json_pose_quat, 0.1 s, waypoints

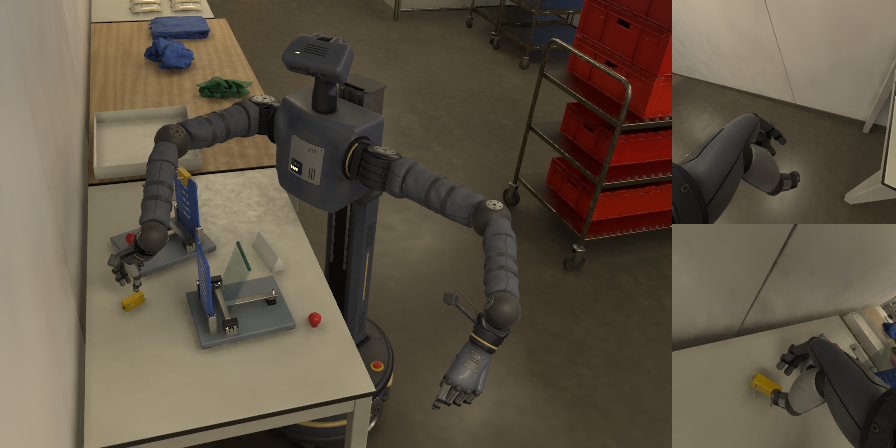R 638 -134 876, 0 0 -100, 5 -100 0, 29, tips 15 25 124, 24 69 125, 6 69 125, -10 40 66, -21 39 60. L 432 695 943, 9 -30 -95, -94 -33 1, 30, tips 15 -16 124, 15 -77 126, 7 -44 74, -10 -40 66, -22 -39 60. Base. Camera 1298 1094 1986, -64 -52 -56, -66 75 5
{"right": {"position": [0.638, -0.134, 0.876], "rotation": [0.000, 1.000, 0.027, 0.002], "gripper": 0.029, "thumb": [0.015, 0.025, 0.124], "index": [0.024, 0.069, 0.125], "middle": [0.006, 0.069, 0.125], "ring": [-0.010, 0.040, 0.066], "little": [-0.021, 0.039, 0.060]}, "left": {"position": [0.432, 0.695, 0.943], "rotation": [0.099, 0.805, -0.571, 0.127], "gripper": 0.030, "thumb": [0.015, -0.016, 0.124], "index": [0.015, -0.077, 0.126], "middle": [0.007, -0.044, 0.074], "ring": [-0.010, -0.040, 0.066], "little": [-0.022, -0.039, 0.060]}, "base": [0.000, 0.000, 0.000]}

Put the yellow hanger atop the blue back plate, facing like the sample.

{"right": {"position": [0.638, -0.133, 0.836], "rotation": [-0.002, 1.000, 0.030, -0.001], "gripper": 0.020, "thumb": [0.015, 0.029, 0.124], "index": [0.024, 0.065, 0.125], "middle": [0.006, 0.063, 0.125], "ring": [-0.010, 0.040, 0.065], "little": [-0.021, 0.040, 0.059]}, "left": {"rotation": [0.101, 0.803, -0.574, 0.128], "thumb": [0.015, -0.015, 0.124], "middle": [0.007, -0.043, 0.074], "little": [-0.021, -0.039, 0.060]}, "base": [0.001, 0.000, 0.000]}
